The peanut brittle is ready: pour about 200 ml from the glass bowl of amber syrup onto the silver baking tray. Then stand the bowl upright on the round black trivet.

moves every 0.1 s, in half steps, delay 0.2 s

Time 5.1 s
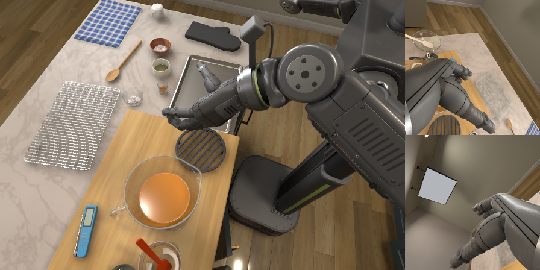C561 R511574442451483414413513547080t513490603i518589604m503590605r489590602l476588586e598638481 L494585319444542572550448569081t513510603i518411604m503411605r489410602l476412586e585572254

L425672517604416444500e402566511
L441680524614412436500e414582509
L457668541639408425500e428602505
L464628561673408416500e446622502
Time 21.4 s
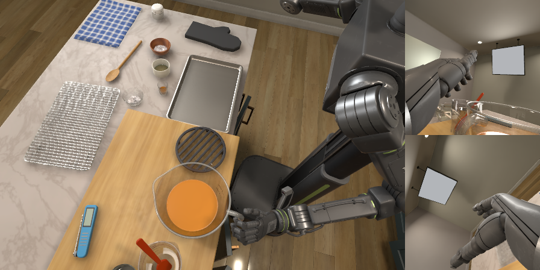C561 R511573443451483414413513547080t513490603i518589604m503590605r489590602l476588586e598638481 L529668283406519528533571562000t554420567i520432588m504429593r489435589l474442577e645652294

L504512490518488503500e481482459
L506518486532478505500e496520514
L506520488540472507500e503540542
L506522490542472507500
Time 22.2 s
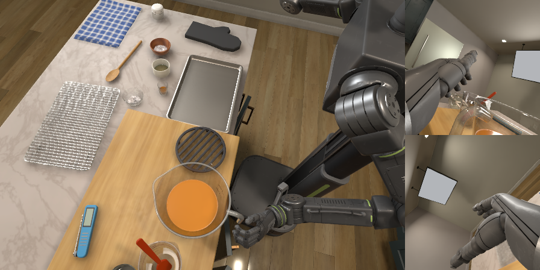C561 R511573443451483414413513547080t513490603i518589604m503590605r489590602l476588586e598638481 L530672280401509514517553583000t554420567i520432588m504429593r489435589l474442577e642650286

L502530492540472509500e483532527
L500530494540474507500e478526511
L498532492540472507500e476528509
L498532494538474507500e474526505
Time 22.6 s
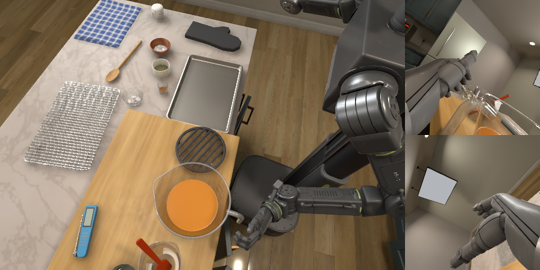C561 R511573443451483414413513547080t513490603i518589604m503590605r489590602l476588586e598638481 L530677278400502498499531595000t554420567i520432588m504429593r489435589l474442577e640657294

L498532496534476505500e472522501
L498528496528480505500e472518495
L498522498522484503500e476512491
L498516498516490503500e482510491
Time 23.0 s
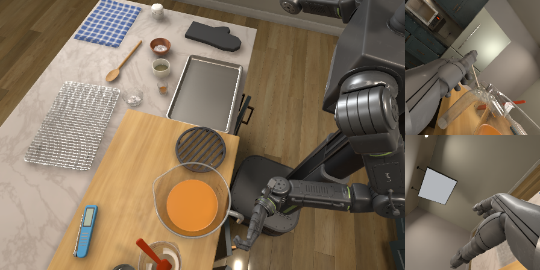C561 R511574443451483414413513547080t513490603i518589604m503590605r489590602l476588586e598638481 L529681277401500485485512598000t554420567i520432588m504429593r489435589l474442577e637661295

L500510498510494500500e490506496
Le494504498
hold
hold
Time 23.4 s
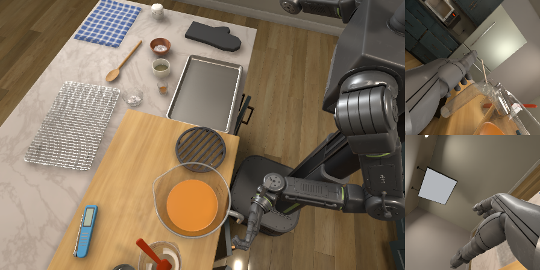C561 R511574443451483414413513547080t513490603i518589604m503590605r489590602l476588586e598638481 L529685276402500478478501598000t554420567i520432588m504429593r489435589l474442577e633662294

L500498504
L496496510
L493494520
L489494526
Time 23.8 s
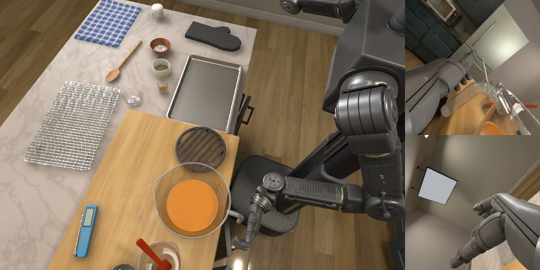C561 R511573443451483414413513547080t513490603i518589604m503590605r489590602l476588586e598638481 L529685277403500478478500597000t554420567i520432588m504429593r489435589l474442577e633663294

L489494530
L489492530
L491494526
L491496520
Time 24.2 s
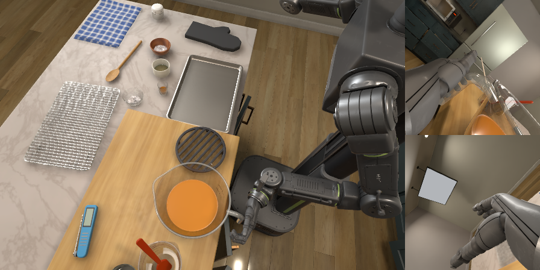C561 R511573443451483414413513547080t513490603i518589604m503590605r489590602l476588586e598638481 L527684281403500478478500597000t554420567i520432588m504429593r489435589l474442577e632664296

L494498512
hold
L498500502t499500501
hold
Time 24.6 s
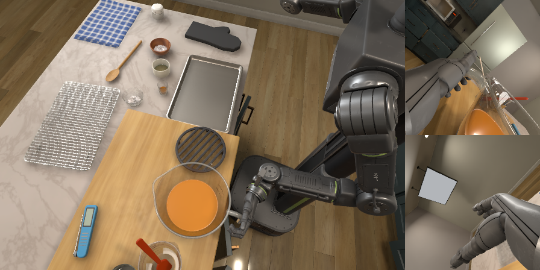C561 R511573443451483414413513547080t513490603i518589604m503590605r489590602l476588586e598638481 L526683284403500478478500597000t555420566i520432588m504429593r489435589l474442577e631666298

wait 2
Li500507504m499508504r499507504l498506503
Ll499510497
Li500512495m500513495r500513495l500510496
Li500513495m501514494r501513494l502510495
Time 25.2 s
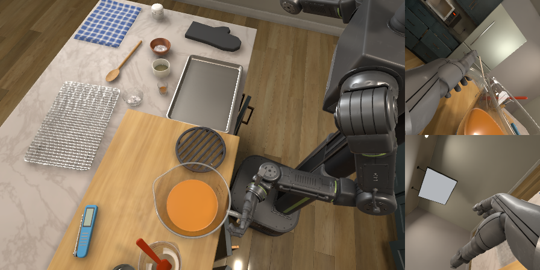C561 R511573443451483414413513547080t513490603i518589604m503590605r489590602l476588586e598638481 L525683285402500478478500598000t555420567i520435591m503433595r488437591l473444578e631666298

Li499512494m501513493r502512493l502508494
Li499510493m501511492r502511492l502507493
Li499510492m500511491r502510491l503507493
Li499509492m500510491r501509491l503505493
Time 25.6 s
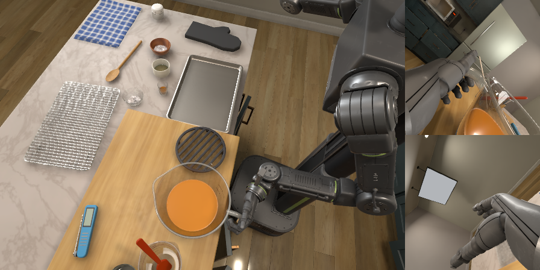C561 R511573443451483414413513547080t513490603i518589604m503590605r489590602l476588586e598638481 L525683285402500478478500598000t555420567i519450586m504449589r489452586l474457571e631666298

Li499507491m500508490r501508490l502505492
Li498506491m500507490r501507490l502504492
Li499506490m500506490r499506490l501503492
Li499505490m500505490r498505490l501502492
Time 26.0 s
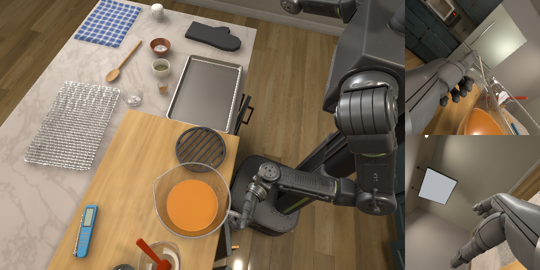C561 R511573443451483414413513547080t513490603i518589604m503590605r489590602l476588586e598638481 L525683284402500478478500598000t555420567i518461573m504461575r491464572l478464560e631666298

Li500504490m500504489r498504490l501502492
Li501503490m500503489r499503490l501501493
Li501502491m500502490r502501490l501502494
Li501501491m500500492r503500490l501501494
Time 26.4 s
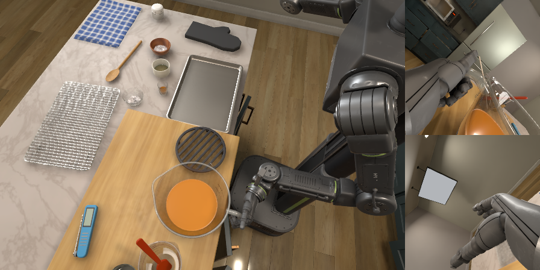C561 R511573443451483414413513547080t513490603i518589604m503590605r489590602l476588586e598638481 L525683284402500478478501598000t555420567i517466562m504466564r489469562l479467552e631666298

Li500500491m500499494r504499491l501501495
Li499499492r504498491l501501495
Li498497495r503498492l501502495
Li498496498r501498493l500503496
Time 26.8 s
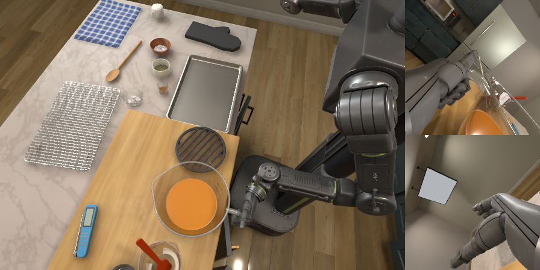C561 R511573443451483414413513547080t513490603i518589604m503590605r489590602l476588586e598638481 L525683284402500478478501598000t556421567i518467552m504467554r493469551l480468546e630666298

Li499495502m500499500r498500495l500503498
Li501499505r497502503l499499503
Li503499507r496502507l499497505
Li503499508r497501509
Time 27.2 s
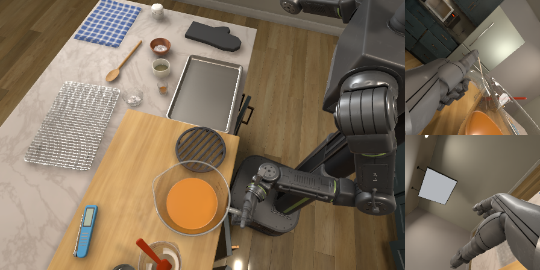C561 R511573443451483414413513547080t513490603i518589604m503590605r489590602l476588586e598638481 L525683285402499478478502597000t557421567i516465551m504467554r492467546l480471544e630666298

Li503498507m501499500r497501508l499496503
Li501498503r499502504l500498501
Li499498498r502502497l501499499
Li497499493m500501500r504501492l502502496
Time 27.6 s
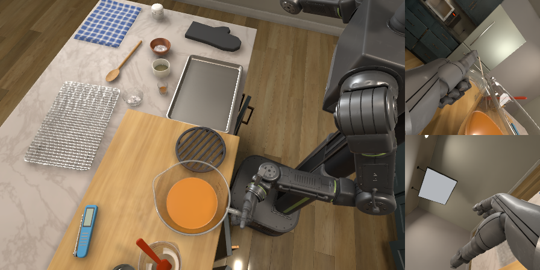C561 R511573443451483414413513547080t513490603i518589604m503590605r489590602l476588586e598638481 L525683285402500478478501598000t555420567i519464559m505466554r489468556l479467548e630666298

Li499499500m499499502r501499501l498501500
Li501499500m499499501r499499501l496501501
Li501499499m499499500r499499500l496500500
Li501499498m500499499r500499499l498500500
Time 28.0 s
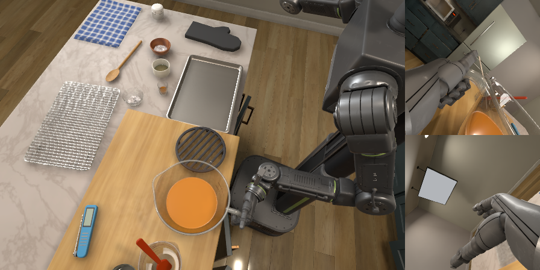C561 R511574443451483414413513547080t513490603i518589604m503590605r489590602l476588586e598638481 L525683285402500478478501597000t555420567i518464557m505466554r491469554l479467547e630666298

Lr500499499
Lm500499499r500499499l500499500
hold
Li500500498m500499498r500500498l500500499
Lm500500497r500500498
Ll500500499
Li500500498r500500498
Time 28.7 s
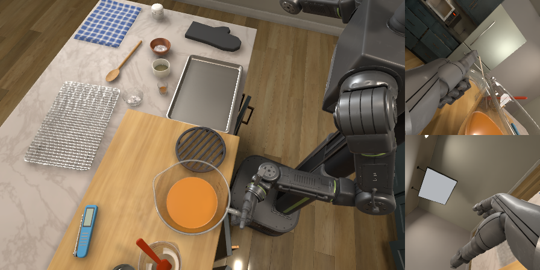C561 R511573443451483414413513547080t513490603i518589604m503590605r489590602l476588586e598638481 L525683285403500478478500597000t555420567i519464556m504465553r490467553l477467547e630666298

Li500499499m500499499r500499499
hold
Li500500498m500499498r500500498
Lr500500498
L500500498m500499498
Li500500498m500499498r500500498l500500499
Lt499499500i500499499m500499500r500499500l499499500
Lm500499500
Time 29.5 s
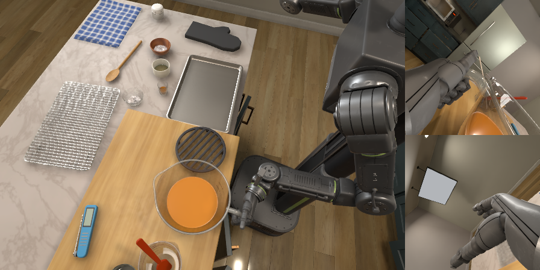C561 R511573443451483414413513547080t513490603i518589604m503590605r489590602l476588586e598638481 L525683284403500478478501597000t555420567i519465553m504465549r490466550l477467547e630666298

Li500499499m500499499r500499499
hold
Li500499498m500499499
L500500498502500502500i500500497m500499497r500500498l500500498
L500496496502500506500m500499498
L498492496504500510500i500499499m500499500r500499500l500499500
L498486496504498514500i500499499m500499500r500499499l500499500
L498480496505498518500m500499499
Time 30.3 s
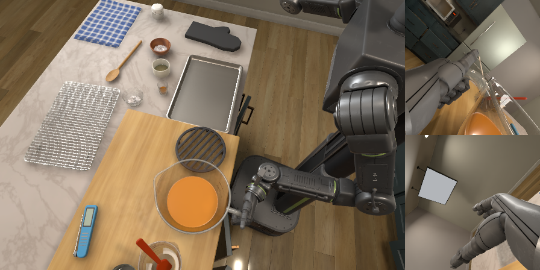C561 R511573443451483414413513547080t513490603i518589604m503590605r489590602l476588586e598638481 L525683284403498478478500598000t557421566i519465551m504464547r490465549l476466546e630666298

L498476498505498522500m500499499
L496474498507498524500i500499497m500499497r499499498l500500498
L498474498507498526500
L496474498507498524500t498499500i501499497m500499497r500499498
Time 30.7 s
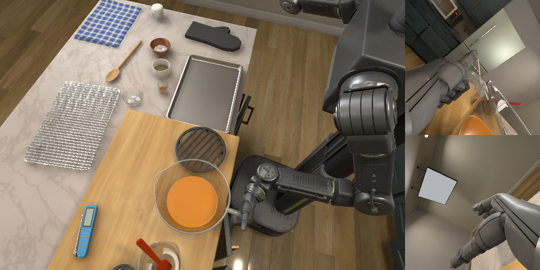C561 R511573442451483414413513547080t513490603i518589604m503590605r489590602l476588586e598638481 L525681284403490477477496597000t555420567i519465551m504464547r490464549l476465546e629667298

L498476498507500524500m500498498r500499498
L498472500505500518500t498499500r500499498l500500499
L500464502t498499500r500499498
L500456510r500499498
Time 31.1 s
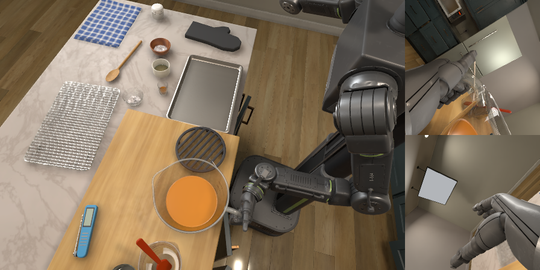C561 R511573442451483414413513547080t513490603i518589604m503590605r489590602l476588586e598638481 L524677283406478476477490597000t554419567i519467550m504464545r490463547l476465544e628668299

L503450518502500502500l500500499e502498502
L505448526t499500500e502500506
L507448532504500504500e498502510
L505454532t499500500
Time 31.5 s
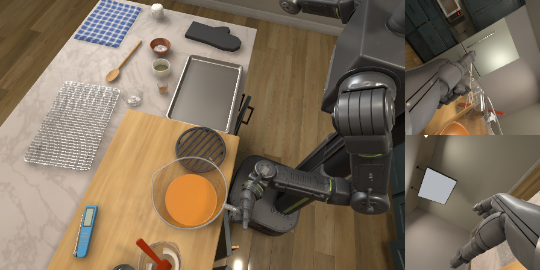C561 R510574442451483414413513547080t513490603i518589604m503590605r489590602l476588586e598638481 L523671285406478476477491597000t552418567i517469552m504464544r490463547l476464544e629668299

L501458530t498499500l500500499
L501468522t497499499i502495496
Lr500499498
hold
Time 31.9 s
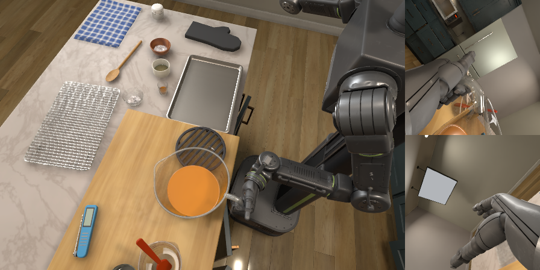C561 R511573442451483414413513547080t513490603i518589604m503590605r489590602l476588586e598638481 L524665289405479476477493597000t551418567i517470552m504464544r490463547l476464543e629668301

Lt497499499
Ll499500499
hold
L502490504
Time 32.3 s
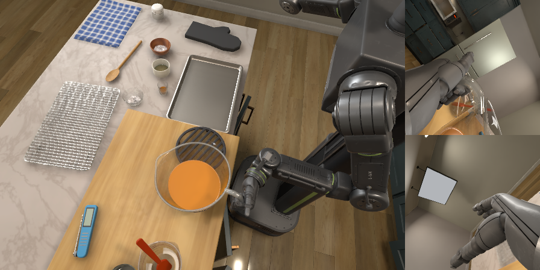C561 R510573442451483414413513547080t513490603i518589604m503590605r489590602l476588586e598638481 L524664291405479476477493597000t547417565i517470551m504464544r490463546l476464543e629668301

L500486510510504508500l500499499
L499482516512508506500
L497478526510514504500
L493472536508518504500
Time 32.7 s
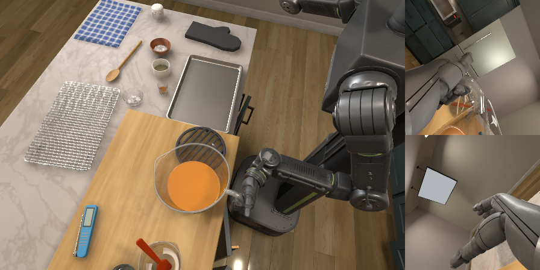C561 R510574442451483414413513547080t513490603i518589604m503590605r489590602l476588586e598638481 L523663291405479476477493597000t546416565i517470552m504465544r490463546l475464542e629668301

L488470548506524504500
L482466559506530502500
L479466571506538504500e481496463
L479466581506542504500e475496457
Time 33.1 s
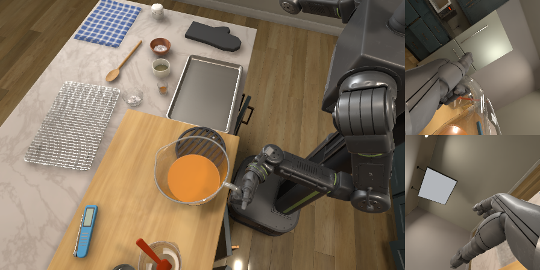C561 R510573442451483414413513547080t513490603i518589604m503590605r489590602l476588586e598638481 L522661296403482485486494599000t546416565i517470552m504465544r489463546l475463542e629667300

L479470587508546506500
L479474589510548506500
L477480593512550506500
L477482595512550506500
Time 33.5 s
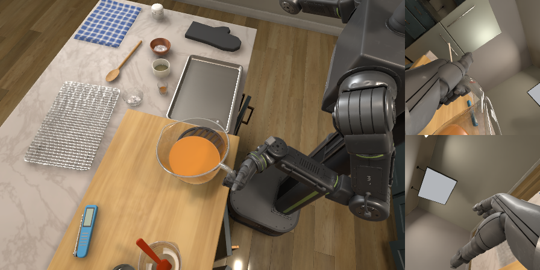C561 R510574442451483414413513547080t513490603i518589604m503590605r489590602l476588586e598638481 L517657309401485507507496600000t546416565i517470552m504465544r490463546l475463542e626666294

L475486599510548504500
L474488603508548502500
L472490609504548500500
L472492613498546498500
